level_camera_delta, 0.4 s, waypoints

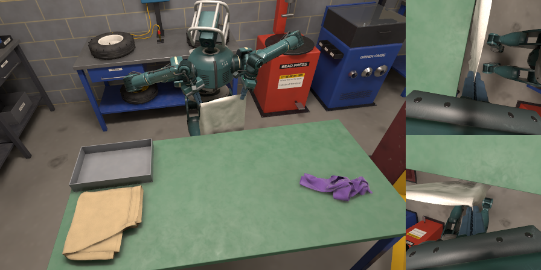R -58 793 1101, 27 96 0, -84 23 -49, 2. L 175 795 1132, -26 97 -3, -12 0 99, 2. Base. Camera 1823, -3 69 73, 100 5 0

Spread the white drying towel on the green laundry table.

R504547470500500500498 L503548469500500500498 B500500500
